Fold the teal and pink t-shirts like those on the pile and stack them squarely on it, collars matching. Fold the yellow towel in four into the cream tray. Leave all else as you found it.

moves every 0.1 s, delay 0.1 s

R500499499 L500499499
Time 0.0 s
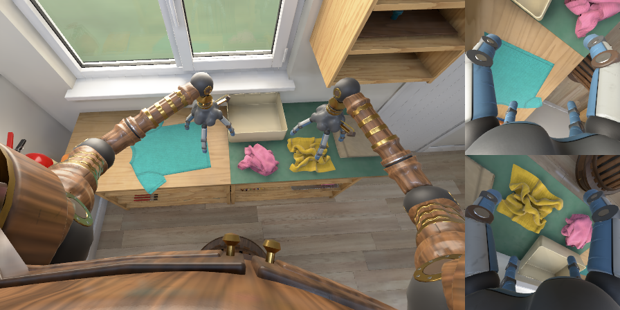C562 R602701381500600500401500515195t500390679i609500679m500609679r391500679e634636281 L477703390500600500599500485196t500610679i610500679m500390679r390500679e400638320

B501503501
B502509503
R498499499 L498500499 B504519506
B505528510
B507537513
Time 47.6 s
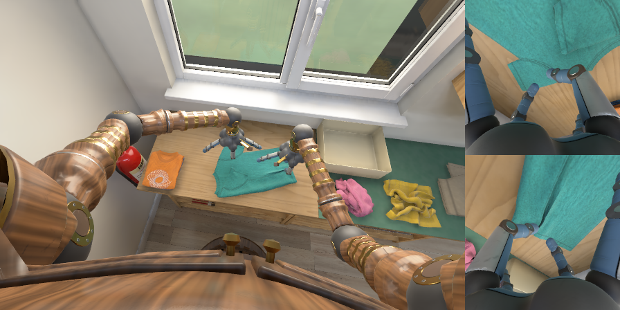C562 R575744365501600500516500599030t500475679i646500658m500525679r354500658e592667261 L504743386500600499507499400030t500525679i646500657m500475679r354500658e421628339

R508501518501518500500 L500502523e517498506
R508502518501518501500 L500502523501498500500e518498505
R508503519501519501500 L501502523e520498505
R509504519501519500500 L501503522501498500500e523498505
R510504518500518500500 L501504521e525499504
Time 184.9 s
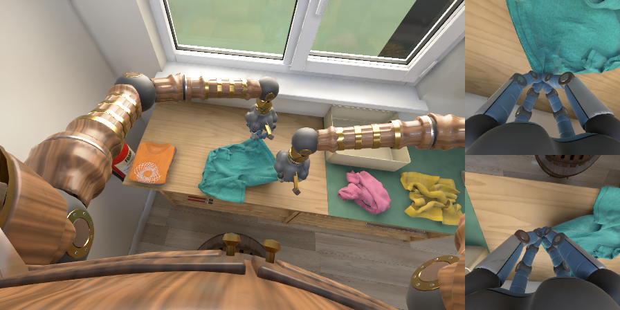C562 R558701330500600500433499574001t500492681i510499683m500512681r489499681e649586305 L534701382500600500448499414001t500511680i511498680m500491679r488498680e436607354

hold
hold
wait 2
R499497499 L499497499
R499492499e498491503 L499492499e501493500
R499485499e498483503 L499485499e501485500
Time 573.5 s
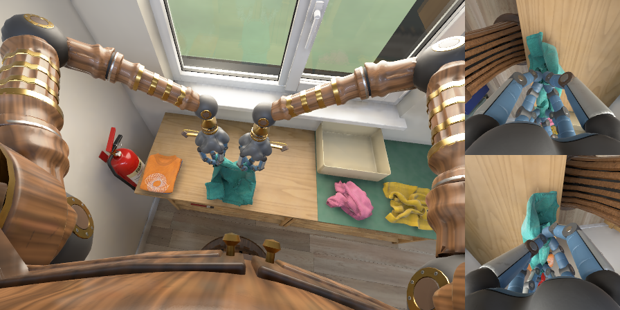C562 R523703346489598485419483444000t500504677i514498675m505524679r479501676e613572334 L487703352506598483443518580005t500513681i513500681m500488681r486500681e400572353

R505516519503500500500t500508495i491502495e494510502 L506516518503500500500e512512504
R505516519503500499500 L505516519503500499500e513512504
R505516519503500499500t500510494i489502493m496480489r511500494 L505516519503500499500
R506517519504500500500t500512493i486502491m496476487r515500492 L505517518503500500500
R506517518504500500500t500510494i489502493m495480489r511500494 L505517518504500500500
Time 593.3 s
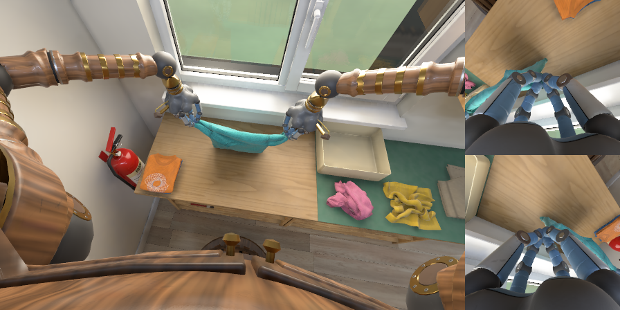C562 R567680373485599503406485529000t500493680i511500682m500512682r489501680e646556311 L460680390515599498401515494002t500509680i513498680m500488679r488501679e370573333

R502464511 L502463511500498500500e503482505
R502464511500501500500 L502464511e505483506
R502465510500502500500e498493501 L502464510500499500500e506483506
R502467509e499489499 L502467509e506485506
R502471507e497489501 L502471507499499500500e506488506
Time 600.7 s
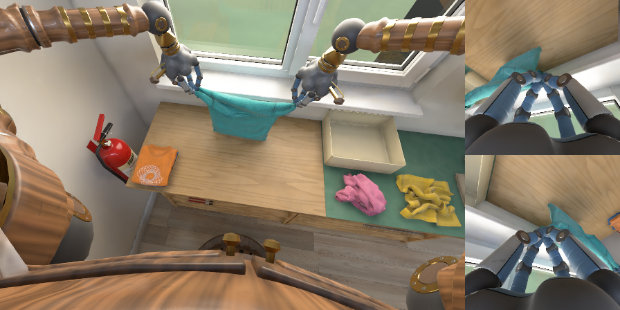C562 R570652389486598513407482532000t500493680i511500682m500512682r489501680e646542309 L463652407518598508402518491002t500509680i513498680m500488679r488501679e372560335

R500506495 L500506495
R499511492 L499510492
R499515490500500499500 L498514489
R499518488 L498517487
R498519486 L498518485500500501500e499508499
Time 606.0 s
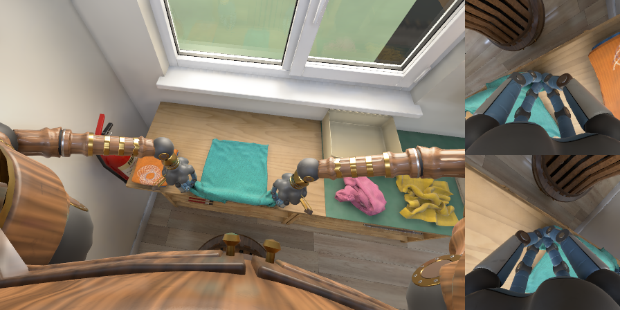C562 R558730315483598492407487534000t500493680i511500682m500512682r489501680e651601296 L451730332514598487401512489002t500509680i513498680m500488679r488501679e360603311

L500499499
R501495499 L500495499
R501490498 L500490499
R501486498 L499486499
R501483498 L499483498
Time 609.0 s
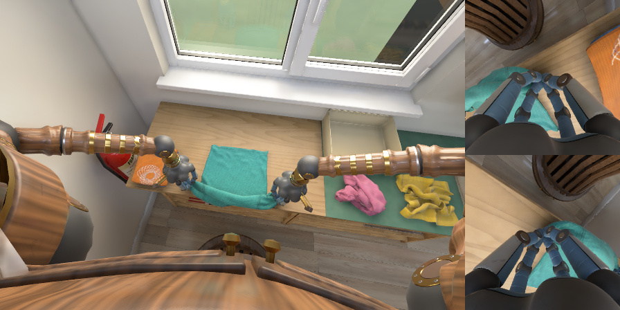C562 R558730317483598492407486534000t500493680i511500682m500512682r489501680e651600296 L452730334514598488401512489002t500509680i513498680m500488679r488501679e361603312

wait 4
R500500499t500524482i461500471m500461470r536499473 L501500499t500475482i465502473m500532475r532499475
R500501499t500506493i481500485m500481484r516499486 L501501499t500491492i483502487m500515488r515499488
R500502499t500488498i509500498m500505495r491499499 L500502499t500510498i505502497m500493498r493499498
R500502499t500482500i515501498m500515498r483500500 Lt500515501i513502500m500485501r485499501
Rt500482501i517502499m500519501r483501501 L500501499t500516500i514502500m500483502r483498502
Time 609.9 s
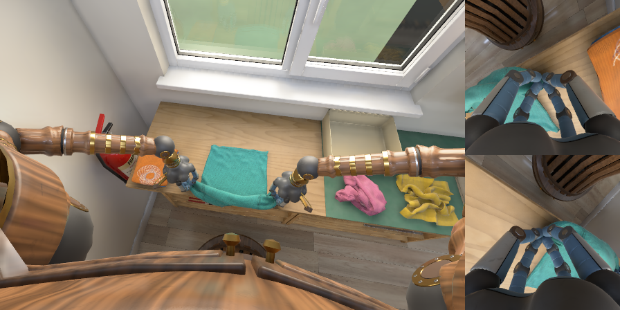C562 R558730317483598492407486534006t500487678i514499679m500512676r486499678e651601296 L452730334514598488401512489009t500514678i516499677m500486676r486501676e361603312

Rt500490501i510501500m500513502r490500501 Lt500511500i510500501m500489502r489499502
Rt500497500m500504501 Lt500504500i504500501m500497501r496500501
Li500500501
Lt500499500m500501500r501500500
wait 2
R501499499 L500498499
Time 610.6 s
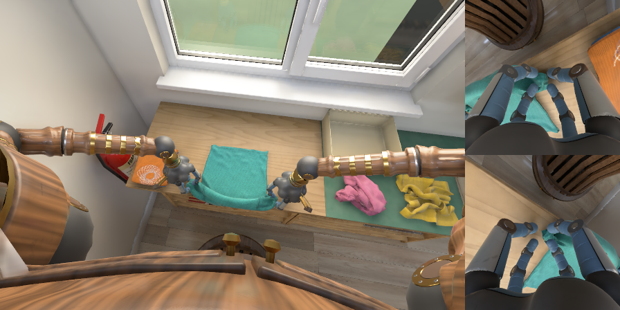C562 R558731317483598492407486534035t500473679i527500678m500527679r473500679e650601296 L452731334514598488401512489035t500527679i527500679m500473679r473500679e361604311

R502493498500499500500 L499492499
R503486498501498500500 L497486499501501500500
R504479500502498500500 L497479500502503500500
R503473501502498499500e505478505 L498473502502504500500
R501472504502497498500 L502472505503504501500
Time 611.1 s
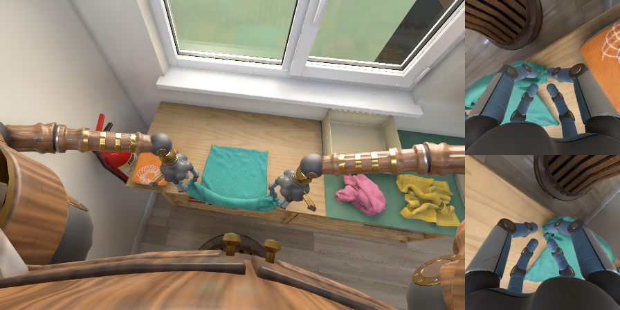C562 R559722317484598494406486530035t500473679i527500678m500527679r473500679e653594296 L450722335513599489401513493035t500527679i527500679m500473679r473500679e358597311

R500475509503497497500 L505474508504504502500
R498477514503498496500 L509476512504504502500
R496478519503498496500 L512477517504504502500
R494480524503497497500 L515480521504504502500
R493482527503497497500 L518482523504504502500
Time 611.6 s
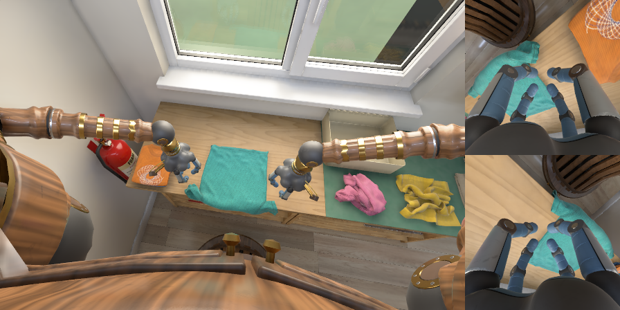C562 R558710325490599499404491525035t500473679i527500678m500527679r473500679e652587302 L455710342509599495400509501035t500527679i527500679m500473679r473500679e360591317

R494486524502499497500 L516486520503503502500
R496491517501499498500 L512491514502502501500
R497496507 L507496506
R499498501501500500500e497497504 L503498500
hold
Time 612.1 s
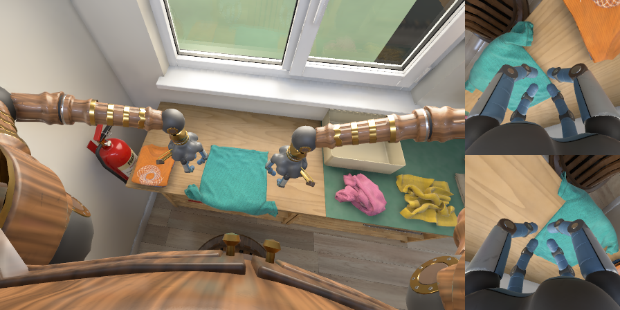C562 R556705334493600500403493523035t500473679i527500678m500527679r473500679e646582309 L461705350507600499400507505035t500527679i527500679m500473679r473500679e366588325

hold
hold
Lt500505502i508500503m500495502r492500503
Lt500526508i540500508m500473507r460500509
Lt500554507i583500499m500444506r417500500
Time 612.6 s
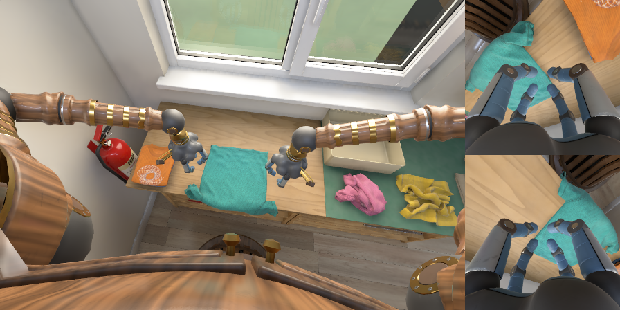C562 R556705335493600501403493523035t500473679i527500678m500527679r473500679e646581309 L461705350507600499400507505052t500537682i540500684m500465682r460500684e366589325

Lt500565499i600500479m500431498r400500479
Lt500548494i571500476m500444493r429500475
Lt500530493r468500482
Lt500515496i514500490r488500491
Li509500492r490500492
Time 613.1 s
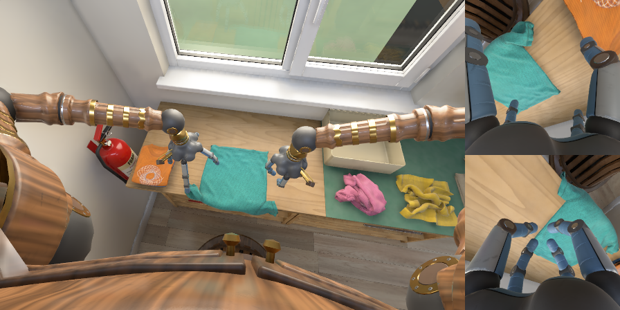C562 R556705335493600501403493523035t500473679i527500678m500527679r473500679e646581309 L461705350507600499400507505196t500607680i638500664m500392680r363500665e366589325

Lm500499499
Ri501500501m500501500r499500501 Lt500499499i505500496
Rt500486505i519500507m500514505r483500506 Lt500498500
Rt500463507i550500508m500541508r438500506
Rt500436503i591500493m500564503r413500495 Li501500499
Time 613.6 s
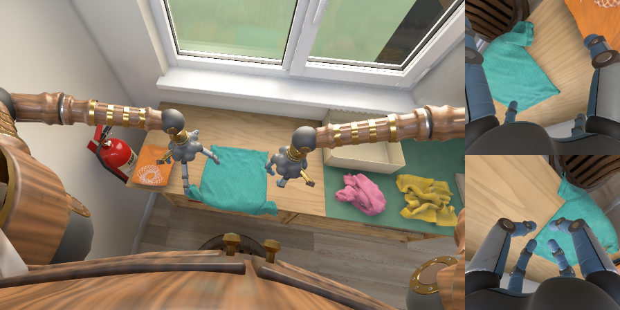C562 R556705335493600501403493523068t500456684i548500686m500544684r450500686e646581309 L461705350507600499400507505196t500610679i646500658m500390679r355500658e366589325

Rt500440497i588500480m500565495r405500472
Rt500458493i558500478m500544492
Rt500480494i526500485
Ri512500491r490500492
Ri509500493
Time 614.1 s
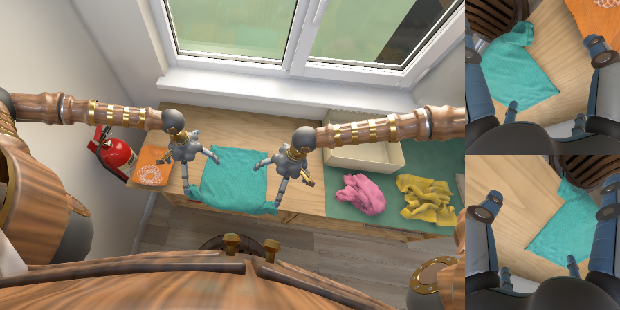C562 R556705335493600501403493523195t500391679i639500664m500609679r355500659e646581309 L461705350507600499400507505196t500610679i646500658m500390679r355500658e366589325

Ri505500496
R500500500t500513500i507500494m500495500 L501499500t500494500m500506500
R499500502t500514500m500489500 L502499502500501501500t500489500m500511500
R499499505t500511500m500489500 L503499504t500489500m500512500
R498499507500499499500t500506499i501500499m500490499 L504499505t500491500m500511500
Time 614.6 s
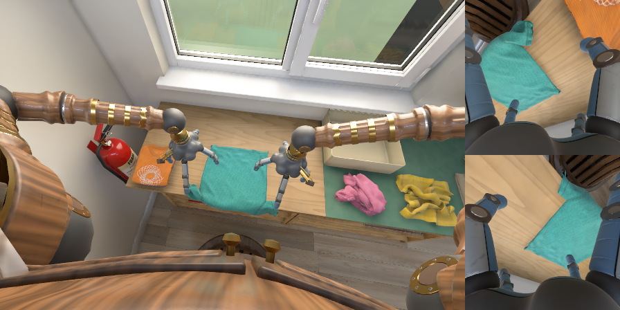C562 R555705336493600501403493523176t500404679i646500658m500599679r354500658e646581310 L461705351506600499400506506179t500599679i646500658m500401679r355500658e367588326

R497499508t500505500m500490500 L505500506t500494500m500511500
R497499509t500505500m500489500 L506500508501501500500t500495500m500511500
R498499510t500506500m500488500 L506499508501501501500t500494500m500511500
R498499510500499500500t500507500m500489500 L506498508500501501500t500493500m500511500
R497500510t500507500m500489500 L507499508t500492500m500511500e510497511
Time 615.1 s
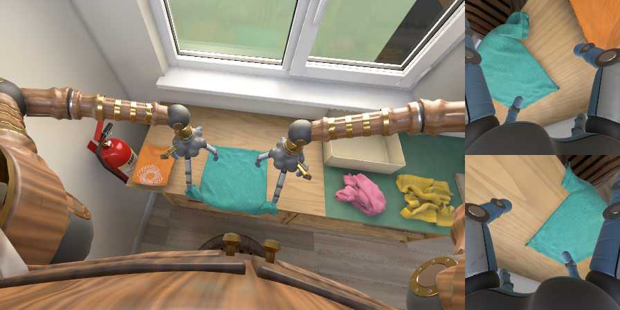C562 R554705342494600501403494522149t500413679i646500658m500582679r354500658e643581313 L464705356505600499400506507151t500589679i646500658m500418679r355500658e371589330

R497500510500500499500t500507500m500489500 L507499509t500492500m500511500e510498510
R497499510t500507500m500488500 L506499509501501501500t500492500m500512500
R497499511501499499500t500508500m500488500 L506499508t500492500m500512500
R497499510t500508500m500488500 L506499507t500492500m500512500
R498499509t500508500m500488500 L506499508500501500500t500492500m500512500
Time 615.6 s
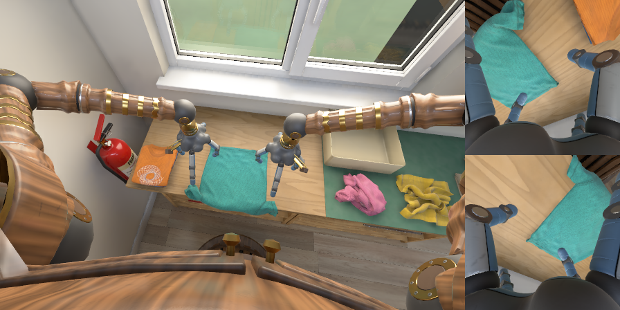C562 R552705347496600501402496521122t500424679i646500658m500566679r354500658e639581316 L467705360505600499400505509123t500577679i646500658m500434679r355500658e374588333

R498499509t500509500m500488500 L506499509t500492500m500512500
R497499510500499500500t500512500m500488500 L506499508500501501500t500489500m500513500
R497499511500499499500t500512500m500487500e490498509 L506499508t500488500m500513500
R497500510t500512500m500487500e490497509 L506499508501501501500t500488500m500513500
R497499510t500512500m500487500 L506499508t500487500m500513500
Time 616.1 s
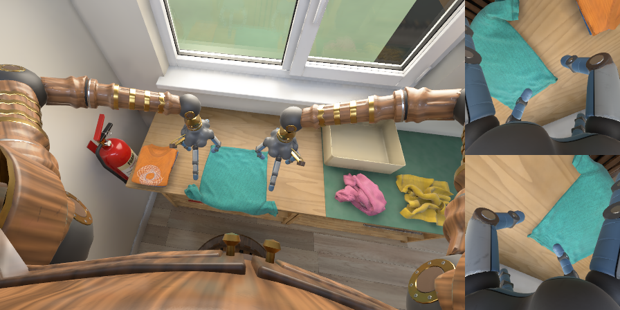C562 R550705354497600500402497520087t500441679i646500658m500547679r354500658e636580319 L470705366503600499401504510087t500560679i646500658m500453679r355500658e378588337

R497499510500499500500t500512500m500487500 L506499509t500487500m500513500
R498499510500499499500t500512500m500487500 L507499508500501500500t500487499m500513499
R498499510t500512500m500487499 L507499508t500487499m500512499
R497499510t500512500m500493499 L506499509501501501500t500487500m500506500
R497499511t500512500m500495500 L506499508t500488500m500504500
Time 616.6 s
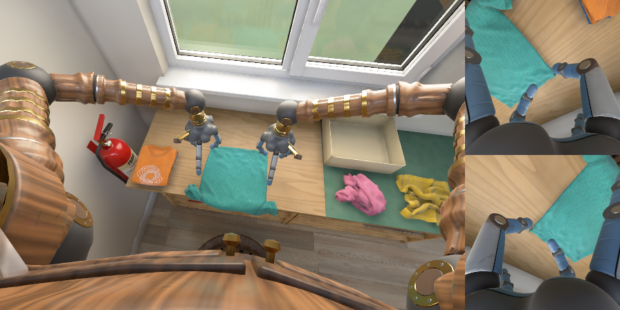C562 R549705360498600500402498519045t500463679i646500658m500527679r354500658e631580323 L474705372502600499401502512045t500537679i646500658m500473679r355500658e384588341

R497499510500499499500t500512500m500498500 L506499508t500488500
R498499510t500505498i498500501m500490496r501500501 L506499508500501500500t500498498i499500501m500507497
R497499510t500502500i500499500m500499500r500500499 L506498508500501501500t500491495i495500504m500517492r503500502
R497500510t500502499i501500499m500498499r500500499 L506499509501501501500t500499500i500500499m499500500r500500499e513498509
R497500510t500511496i496500503m500489494r502500502 L506499509t500492498i498500502m500507497r501500501
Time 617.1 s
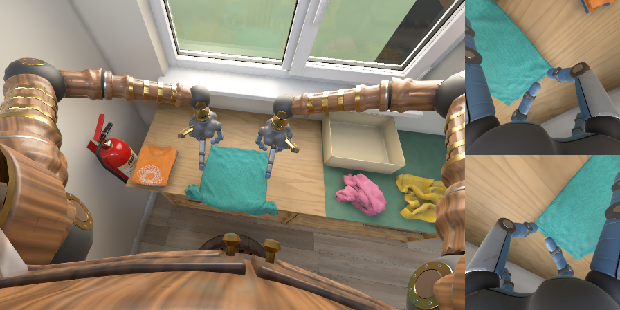C562 R547705367499600500402499518029t500473678i646500658m500522678r357500660e627581325 L477705377501600500401501514020t500524676i643500660m500484675r357500660e389588344

R497499510501499499500t500501500i500501500m500503501r497500497 L506499508500501500500t500486494i494500505m500516490r506500505
R497498510t500501500i501500500m500499500r496500497e489500507 L507499507500501501500t500503502i502500499m500493503r499500499
R497499510t500496503i503500498m500508504r495500496e489500507 L506499508t500507505r497500497
R498499509500499500500 L505499508t500508505
R498499508t500499501 L506499507500501500500
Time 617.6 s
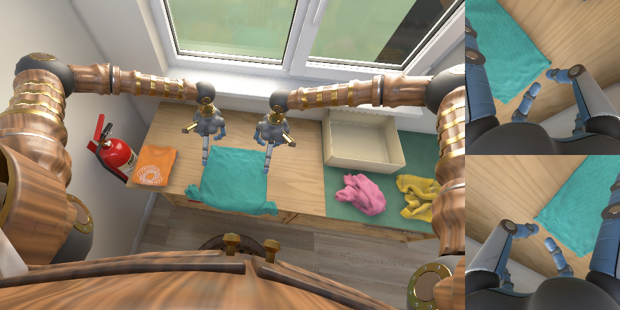C562 R545705372500600500401500517026t500476678i646500658m500522678r355500658e624580327 L480705382500600500401500515026t500524678i645500659m500479677r355500659e392588346

R498499507 L505499506i502500498
R499500505500500499500 L503499504
R500499503 L502499502
hold
R500499499
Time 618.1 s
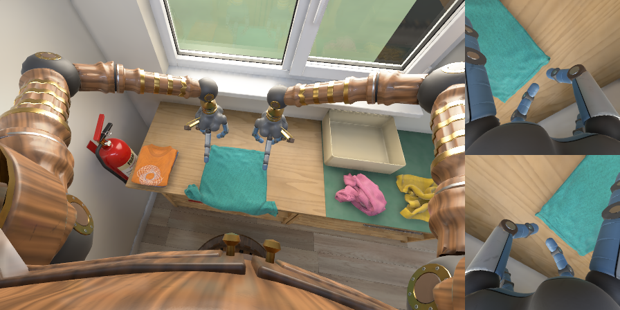C562 R544704376501600500401501516029t500475679i646500658m500524679r355500659e621581329 L482705384500600500401500516030t500525679i644500660m500476679r354500658e395588348

Li503500497
hold
R500502499 L501501499
R500508499e498509501 L501507499e504507502
R500515499e498517501 L500515499e504516502
R501521499e498524500 L500521499e503523501
R501524499e498526500 L501524499e504525501
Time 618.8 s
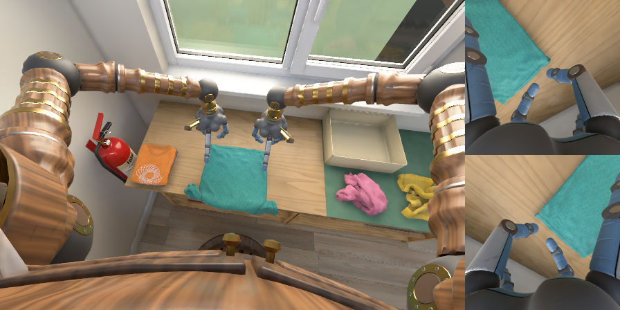C562 R544705376500600500401500516029t500475679i646500658m500524679r355500659e621583329 L482705385500600500401500516030t500525679i644500660m500476679r354500657e396590348

R501523499e498524500 L501522499e504524501
R500518499e498521501 L500518498e503521501
R500517498e499520501 L500517498501500500500e502520501
R500519498e499522500 L500519498e503522501
R500517499e499521500 L500516499e503520501
